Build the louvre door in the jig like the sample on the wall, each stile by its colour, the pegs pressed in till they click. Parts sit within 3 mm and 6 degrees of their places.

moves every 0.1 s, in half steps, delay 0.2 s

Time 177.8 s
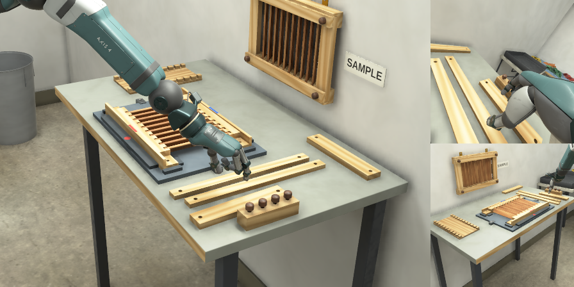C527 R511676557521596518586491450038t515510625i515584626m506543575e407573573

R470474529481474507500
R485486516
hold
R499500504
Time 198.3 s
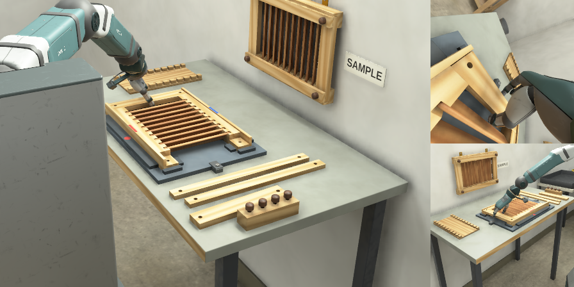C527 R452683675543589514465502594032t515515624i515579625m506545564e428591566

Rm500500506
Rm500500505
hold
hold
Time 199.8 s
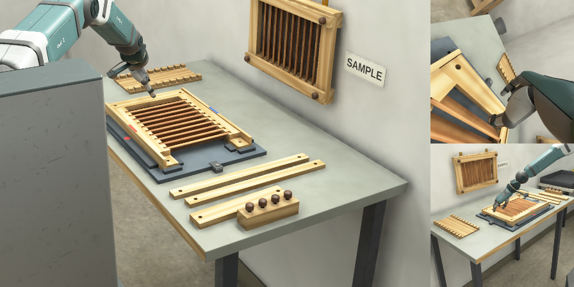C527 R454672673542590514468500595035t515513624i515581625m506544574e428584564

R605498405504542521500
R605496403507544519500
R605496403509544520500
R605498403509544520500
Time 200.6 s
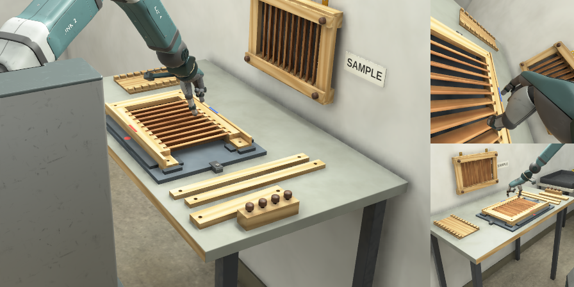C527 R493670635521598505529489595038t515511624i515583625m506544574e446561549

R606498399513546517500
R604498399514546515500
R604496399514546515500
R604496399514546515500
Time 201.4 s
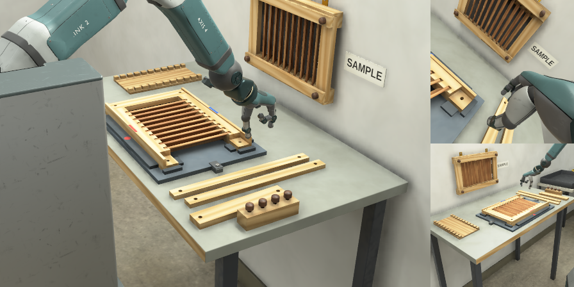C527 R534669596504598517583487555038t515511624i515583625m506544574e465555531

R600498396518546511500
R598498396519544509500
R599498394519544509500
R599498394519544508500
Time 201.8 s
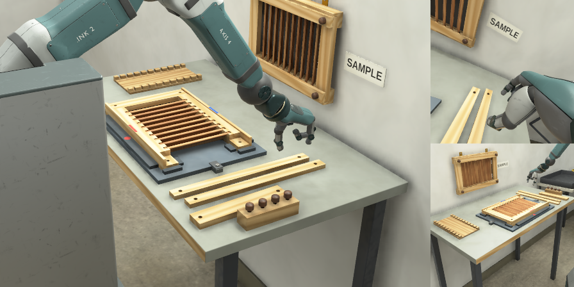C527 R556668574503595530598491519038t515511624i515583625m506544574e475557519

R596498396519542508500
R596498396519542506500
R591500401519540506500
R572500419515532505500
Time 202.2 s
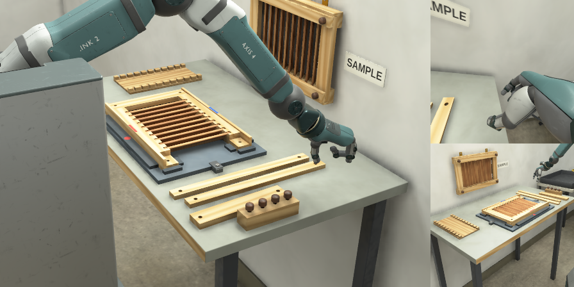C527 R576668554509591541599496488038t515511624i515583625m506544574e483562510

R549498444510520502500
R526498468504510501500
R509500485502504500500
R501500496
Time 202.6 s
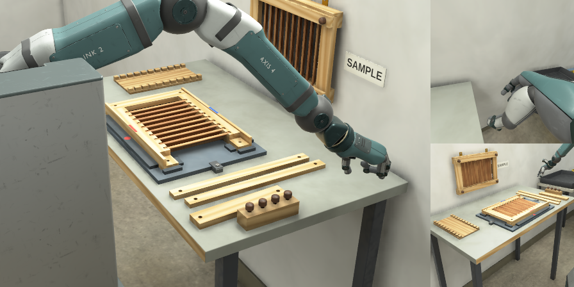C527 R587668543514588546596500472038t515511624i515583625m506544574e486566505

hold
B501500501
B509500510
B523501527
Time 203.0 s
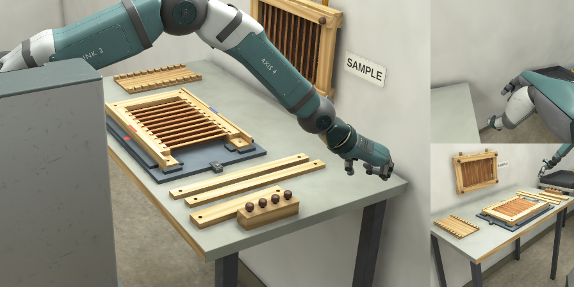C527 R587668542514587546596500471038t515511624i515583625m506544574e487567504

R497500506 B540502547
R494500509 B550503558
B554503560
R498498498 B549502555
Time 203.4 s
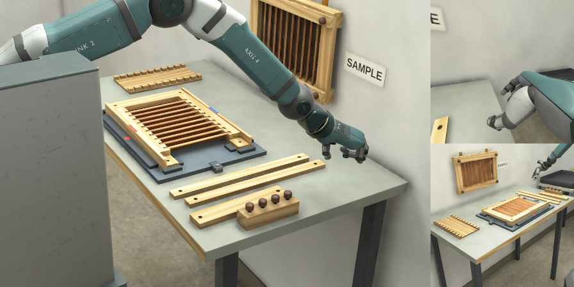C527 R574668567509587548598501480038t515511624i515583625m506544574e480567516

R501498496 B538501543
B522501527
R505500495 B510500510
B508500498
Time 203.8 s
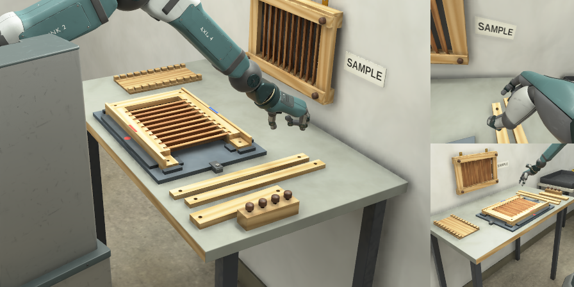C527 R547668603503588548600500494038t515511624i515583625m506544574e460567541

R502500498 B516500493
B528500492
B538500489
B547500486
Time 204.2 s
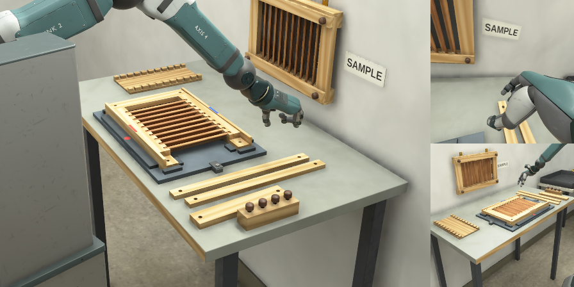C527 R545668606502587549600500494038t515511624i515583625m506544574e456567545

B554499483
B560499481
B565499481
B570499481
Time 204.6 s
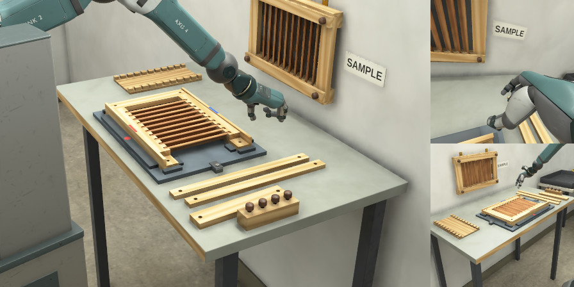C527 R536668614504587548600500490038t515511624i515583625m506544574e446567556

R500500498 B573499479
B574499479
B573499479
B571499479
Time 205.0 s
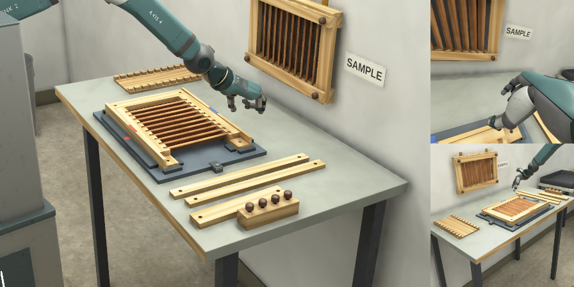C527 R523668628507588548599500485038t515511624i515583625m506544574e430567574

B569499480
B565499482
R500500502 B559499483
B552499485
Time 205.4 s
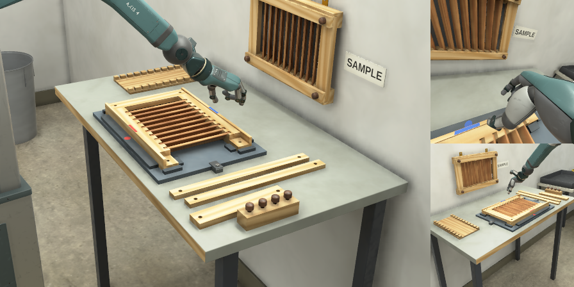C527 R510668642510588547598500479038t515511624i515583625m506544574e415567594

B544499488
R500500498 B535499491
B526500494
B516500497
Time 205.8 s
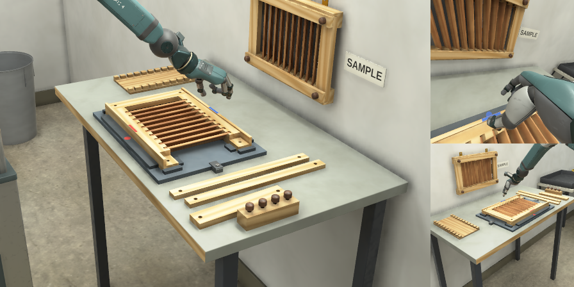C527 R502668652512588547597500475038t515511624i515583625m506544574e404567609

B507500498
B502500492
B502500483
B504500469
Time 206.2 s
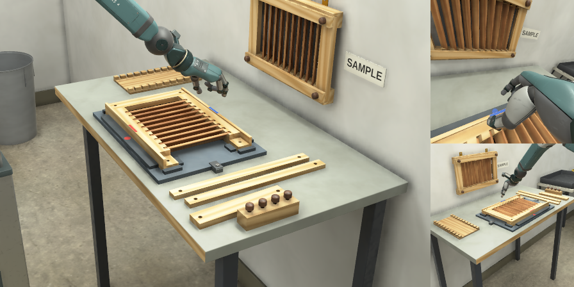C527 R500668655512588547597500474038t515511624i515583625m506544574e401567615

R500500500 B506499457
B507499446
R501500496 B509499437
B510499430
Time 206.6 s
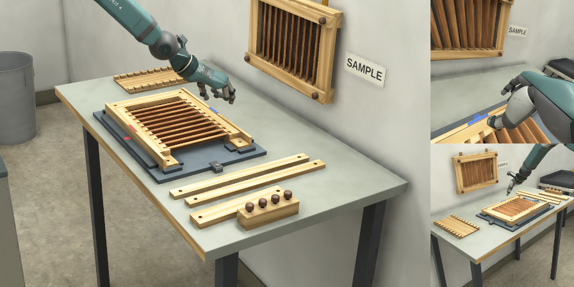C527 R506668640517588545594500465038t515511624i515583625m506544574e403567610

B511499423
R500500500 B511499420
B511499417
R500500498500500500500 B511499418
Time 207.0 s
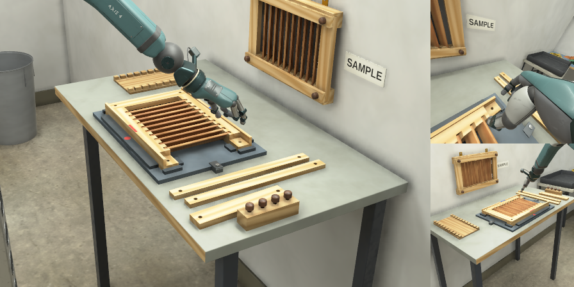C527 R513668608526588541584500446038t515511624i515583625m506544574e406567600

B511499421
B511499425
B510499431
B508499439
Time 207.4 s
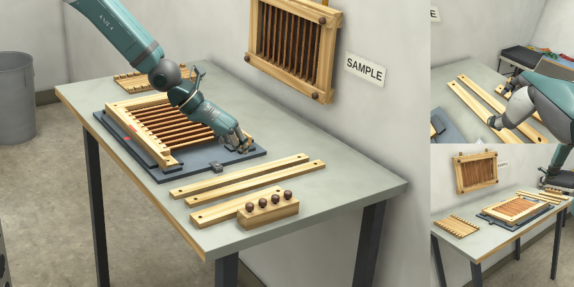C527 R513668565535588533568500427038t515511624i515583625m506544574e407567584

R500500502 B507499449
B505499459
B504499470
B502499483
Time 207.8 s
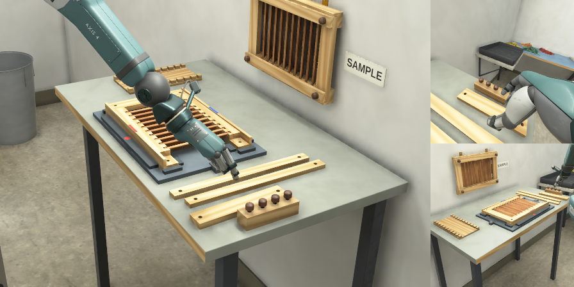C527 R507668541540588527556500417038t515511624i515583625m506544574e405567576

R500500502
hold
hold
hold
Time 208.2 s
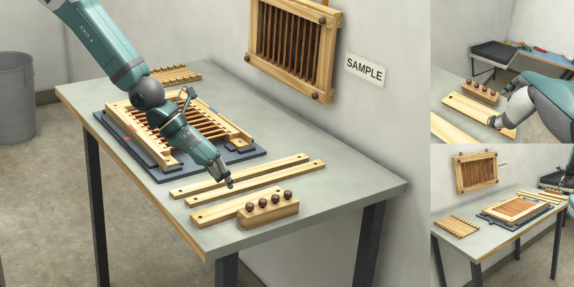C527 R506668537541588526553500415038t515511624i515583625m506544574e405567574

R502534500
R504566501
R504576501500500500500
R504556499
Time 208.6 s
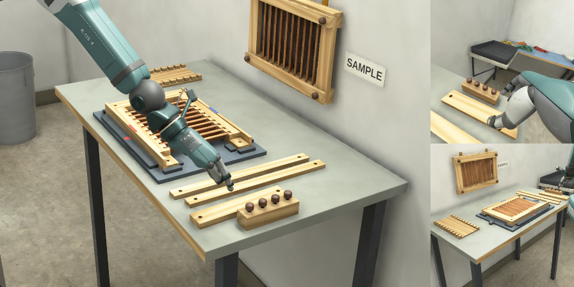C527 R506672537541588526554500416038t515511624i515583625m506544574e406568574

R500536500
R498524500
hold
hold
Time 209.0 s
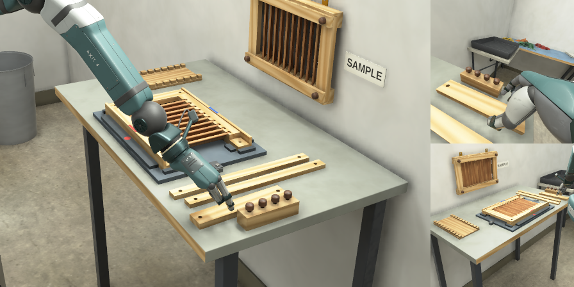C527 R507683537541587526554500416038t515511624i515583625m506544574e409578572

hold
hold
R500500500
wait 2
R498510498500500498500
R499520496
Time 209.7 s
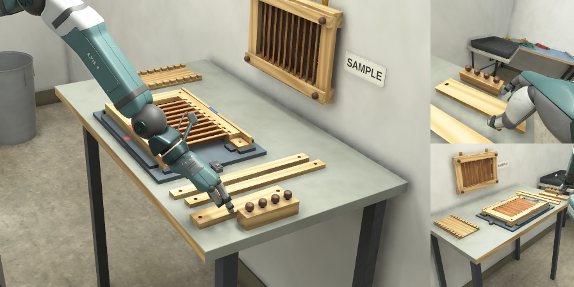C527 R507684537541587526554500416038t515511624i515583625m506544574e409578572

R498530498
R500530500500500498500
R500520500
R500508500500500500500
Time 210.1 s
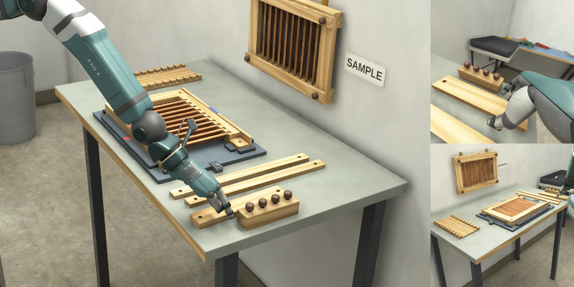C527 R506688536542587526553500415038t515511624i515583625m506544574e410581572

hold
Rt500506500i500495500
hold
Ri500495500
Rt500504500i500495500
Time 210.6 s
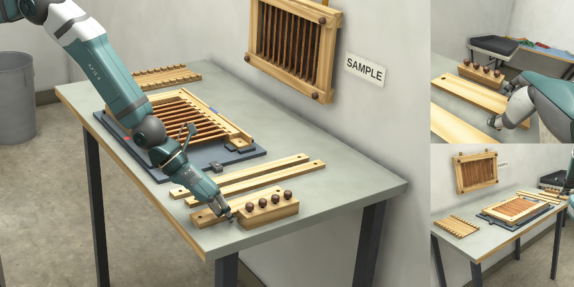C527 R506690536542587526553500415036t515512624i515582625m506544574e410583572

Ri500495500
Rt500503500i500495500
Rt500499500i500499500
Rt501503500i501496500m500500499
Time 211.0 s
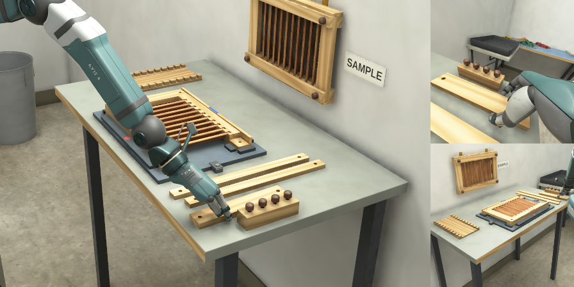C527 R506690536542587526553500415027t515517624i515576625m506544574e410583572

Rt501508499i501492499m500500497
Rt501511498i501490498
R496500497m500500497
R485498491498500502500t501512498i501489498m500500497
R473498483497500504500m500500497
R467498480497500506500t501511499m500500497
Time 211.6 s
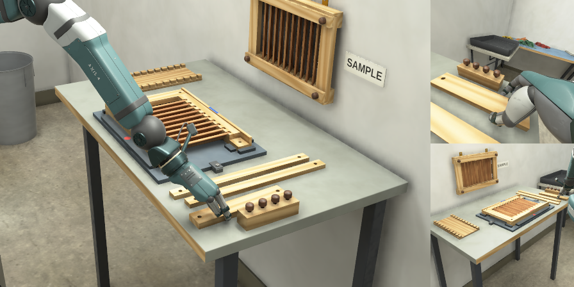C527 R505690536542587525553499415025t515519624i515574625m506544570e410583571

R465500477497500506500m500500497
R465498477497500506500
R467498480497500506500m500500497
R478498488
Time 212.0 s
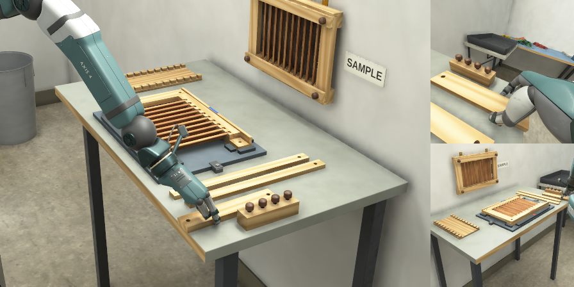C527 R499690532539589524553499415025t515519624i515574625m506544567e408580570

Rt500508499i501492499
Rt500503500i500497500m500500501
Rt500499500i500501500m500500502
Rt500497500i500503500
Rt500495500i500505500
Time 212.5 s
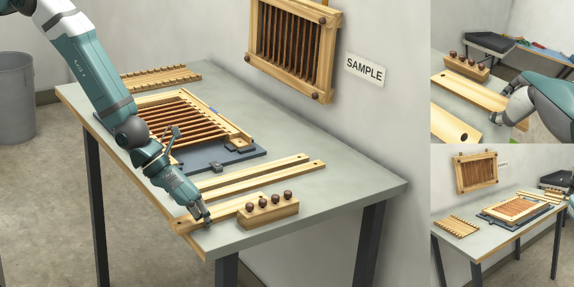C527 R496690529537590523553499415026t515518625i515575626m506544565e407578568

R500500500t500492500i500508500m500500504
Rt500494500m500500506
Rt500497500m500500506
Ri500501500m500500504
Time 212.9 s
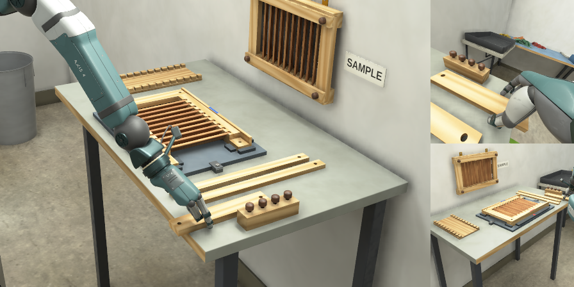C527 R496690529537590523553499415037t515511625i515583626m506543570e407578568

hold
R504500503m500500501
R520498512503500496500m500500501
R538494523503500494500
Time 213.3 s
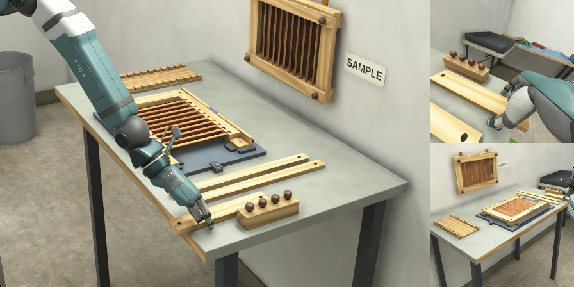C527 R496690529537590523553499415038t515510625i515584626m506543573e407578568

R549494531503500492500
R549494531503500492500
R531496520503500494500
R513496508
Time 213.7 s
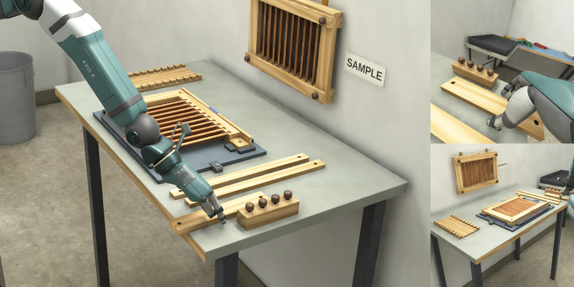C527 R504689534540588525553499415038t515510625i515584626m506543574e408580570

hold
hold
hold
R500506502502502498500
R499510504503504496500t500504500i500495500
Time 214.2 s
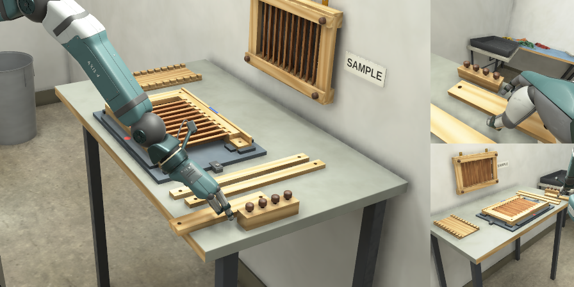C527 R506688536542587526553499415038t515510625i515584626m506543574e410582572

hold
R500504502t500504500
Rt500503500i500495500
R500500500t500504500i500495500
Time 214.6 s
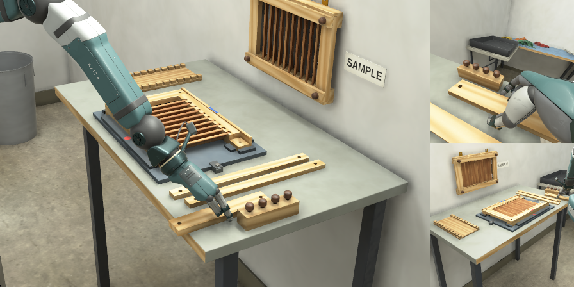C527 R506689537544586526552500415034t515513625i515580626m506543574e410583572

Ri500494500
Rt500504500i500494500
Rt500501500i500499500
Rt500504499i500496499m500500499
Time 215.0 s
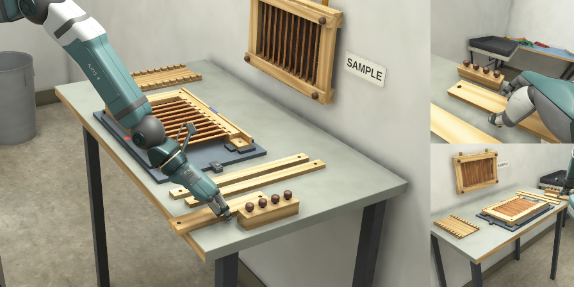C527 R506690537544586526552500415028t515516625i515575626m506543574e410583572

Rt501508498i501492498m500500497
Rt501511498i501489498
Rm500500497
Rt501511499i501489498m500500497
Rm500500497
Rm500500497
R500494502
R497464508m500500497
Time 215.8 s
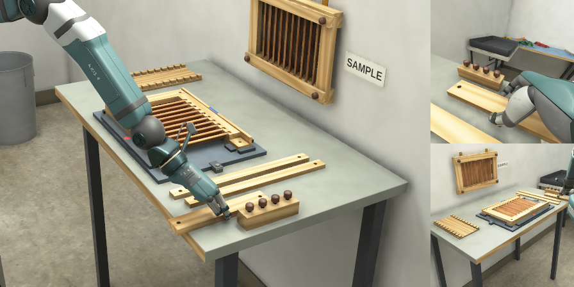C527 R506690537544586526552500415025t515518624i515573625m506544569e410583572

R489434516502500498500
R472424540503500494500m500500497
R456436563505500493500
R450446574505500493500
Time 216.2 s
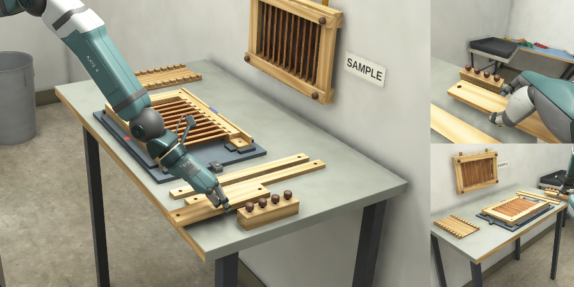C527 R506683538544586526552500415025t515518624i515573625m506544566e409577573

R453452571505500493500m500501498
R463464556505498495500
R477476538
R490488523502500498500
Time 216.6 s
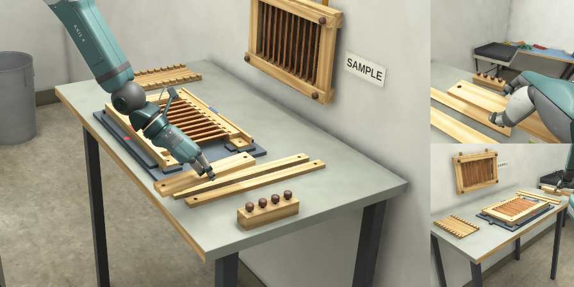C527 R496671551549582529552499414026t515518624i515573625m506544564e404560579

hold
hold
hold
hold
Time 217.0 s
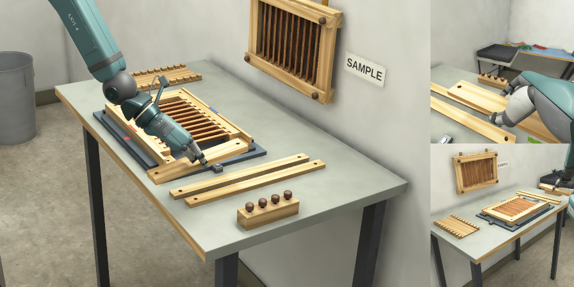C527 R493668556550581531552500414026t515518624i515573625m506545562e402555581

B502500501
B510500511
B525501528
R501498506 B540502551
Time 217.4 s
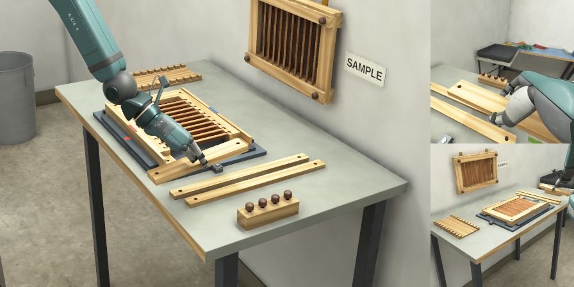C527 R493668556550581531552500414026t515518624i515573625m506545562e402555581

B547503565
R499500506 B545504562
R497500495500500500500 B533503548
B517502526
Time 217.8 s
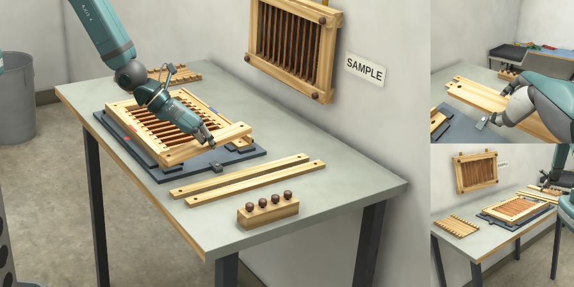C527 R498668585547581535559500419026t515518624i515573625m506545562e404555601

R499498494 B513502499
B524501473
R500498500 B540500454
R500500510 B550499447
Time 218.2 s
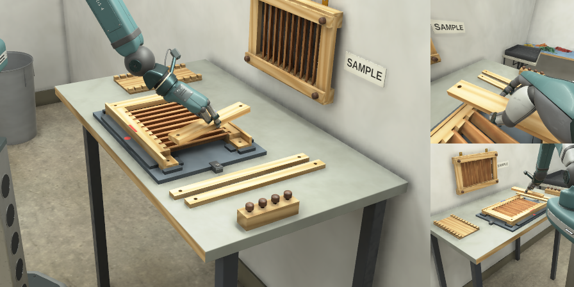C527 R499668605545581538565500424026t515518624i515573625m506545562e405555617

R500500502 B550500447
B541500454
B525501470
R500500498
